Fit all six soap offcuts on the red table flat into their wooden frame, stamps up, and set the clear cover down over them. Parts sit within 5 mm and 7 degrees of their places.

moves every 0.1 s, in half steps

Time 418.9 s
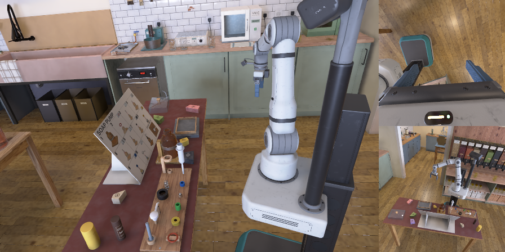C532 R579653567500600500540500592110e576557481

R500500500500500500460
R490500493500502500460
R474502480500506500460
R447504462500512500460
R422506444500518500460
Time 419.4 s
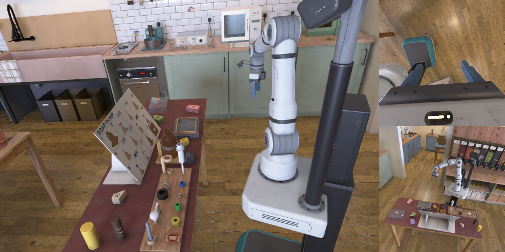C532 R571654562500600500546500589084e575556478

R405506433500520500467
R399506426500522500500
R396508422499524502500
R397508420499524502500
R397508420497524501500
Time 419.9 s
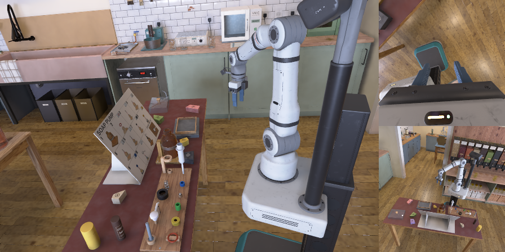C532 R545656542501600501563499577056e573554464

R397508420497524501500
R397508420499524502500
R395506420499524502500
R395506420499524502500
R395508422499524502500
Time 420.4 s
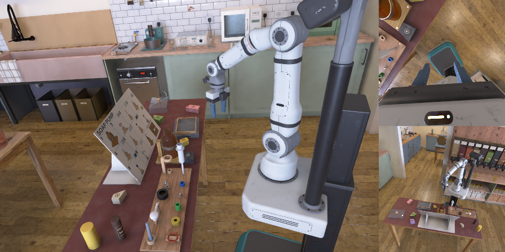C532 R517658520501600500579499562056e573554460

R395508422499524502500
R395508422499524502500
R395508422499524502500
R394508423499524502500
R393506425499524502500
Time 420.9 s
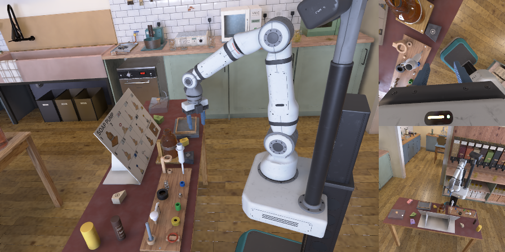C532 R490660500500600501590499543056e564555463

R391508424497524501500
R391508424497524501500
R390510426499524502500
R389512430499524502500
R388518432499522502500
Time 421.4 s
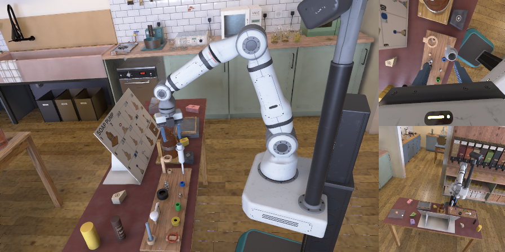C532 R462663481500600500598500522056e544559464

R389528434499522502500
R390538437499522502500
R391546440500522500500
R393554445500522500500
R394560448499522502500
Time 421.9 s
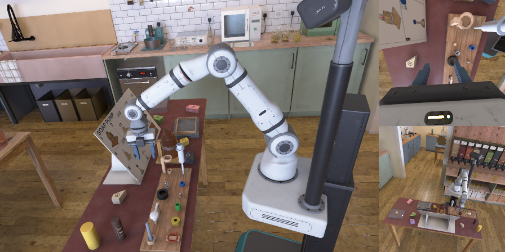C532 R434674464501600501600499502056e519571461

R393562449499522502500
R393562451499522502500
R391564455499520502500
R394562458499520502500
R400562463499520502500
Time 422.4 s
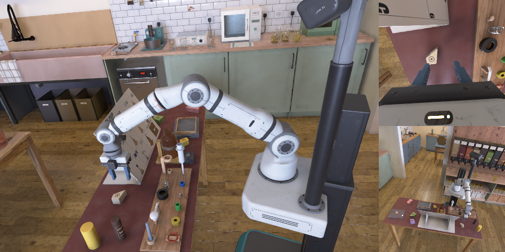C532 R406691452501600500599499483056e495594455

R424558474499514502500
R458552486
R484536497499502502500
R496516500
hold
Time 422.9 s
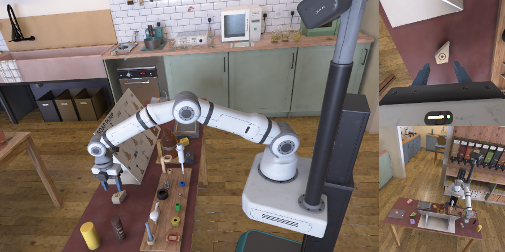C532 R398700449500600500598500478056e486609453

hold
R500502500
R500516500
R501532498
R503546499502500501500
R503552499
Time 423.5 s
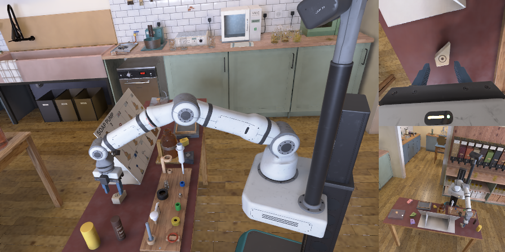C532 R398705449500600500598500478056e484611453

R501544498
R500532500
R500516500
R500504500
hold
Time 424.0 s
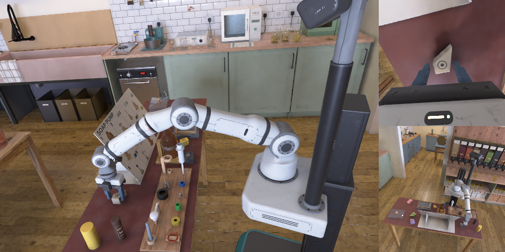C532 R398713449500600500598500478056e483615453

R500498500500500500477
hold
hold
hold
hold
hold
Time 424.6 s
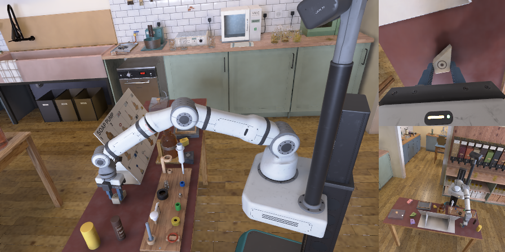C532 R398713449500600500598500478038e483615453

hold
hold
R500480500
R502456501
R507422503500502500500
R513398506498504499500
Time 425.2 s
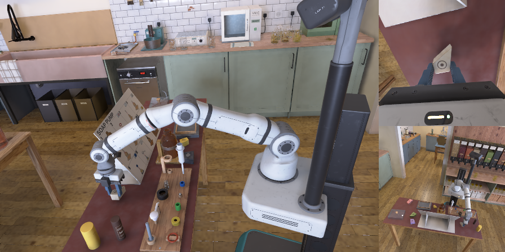C532 R399705449500600500598500478038e485610453

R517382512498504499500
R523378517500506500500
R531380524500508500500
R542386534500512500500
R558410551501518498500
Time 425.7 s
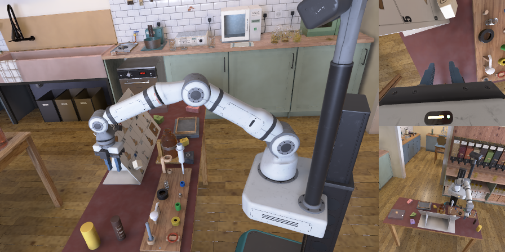C532 R404676454499600500596501473033e497592456

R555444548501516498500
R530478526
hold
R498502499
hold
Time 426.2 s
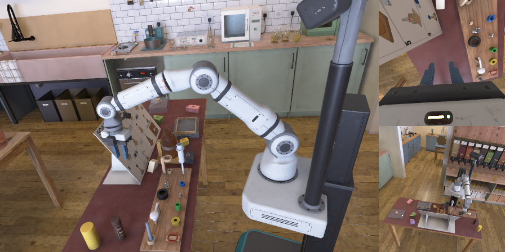C532 R413666461500600500594500465033e503584459

R502498501500500500516
R505504509
R510510522
R519516541500502500500
R528522556
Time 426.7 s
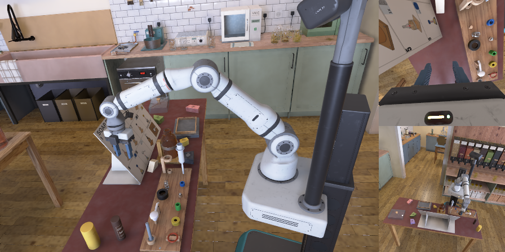C532 R415668466500600500593500464049e505583461

R534528567500504500500
R535530574
R536532577500504500500
R536532577
R537536575500504500500
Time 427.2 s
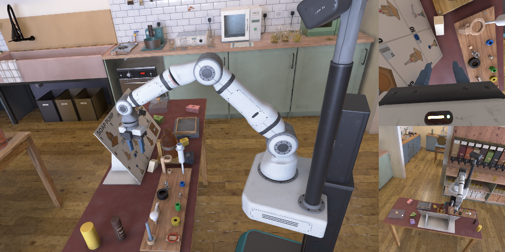C532 R424676485500600500592500461049e509580469

R534540573
R529550569
R527556564500502500500
R519562552
R511564540
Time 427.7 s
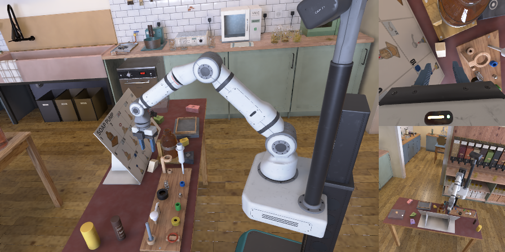C532 R432690502500600499591500459049e508583478

R506558522
R502542510
R501522503502500501500
R500508500
hold
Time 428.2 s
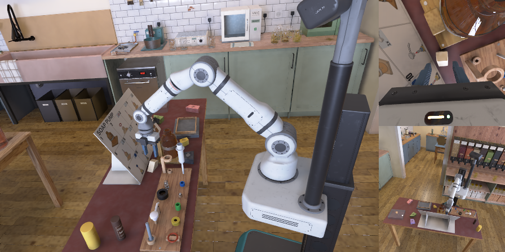C532 R432699505500600500591500459049e505587481

hold
R501514498
R501532498
R501546498
R500548500
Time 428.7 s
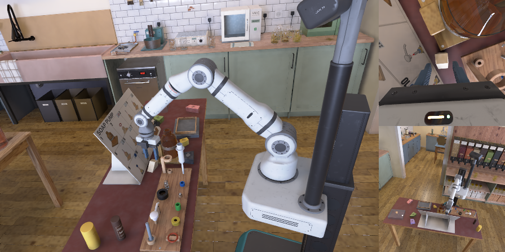C532 R433704505500600500591500459049e503589482

R500542500
R500530500
R500516500
hold
hold
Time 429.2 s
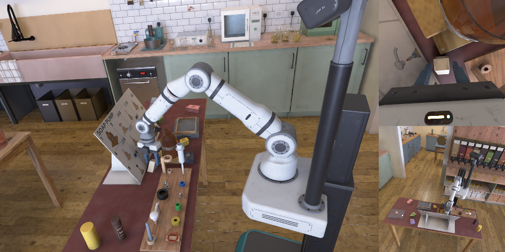C532 R433712505500600500591500459049e500593482

R500498500500500500477
hold
hold
hold
hold
hold
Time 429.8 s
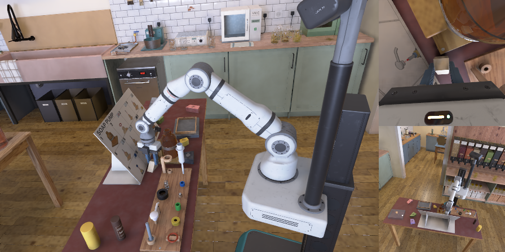C532 R432712505500600500591500459032e500593482

hold
hold
R503484499
R503464499
R503438499
R502422494500498500500
